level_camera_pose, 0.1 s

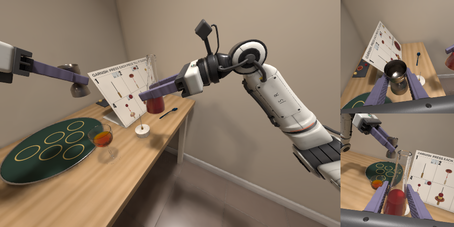R -69 157 323, -88 42 23, 25 0 97, 48. L -285 122 342, 33 57 75, 92 -1 -40, 44. Base. Head 3 36. Camera 418, 0 60 80, 100 0 0
R483539331412542523525500597048 L429531336533557575592499460044 B500500500 E500500

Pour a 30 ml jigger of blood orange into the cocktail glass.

R482539331412542523525500597038 L428530335533557575592499460034 B500500545
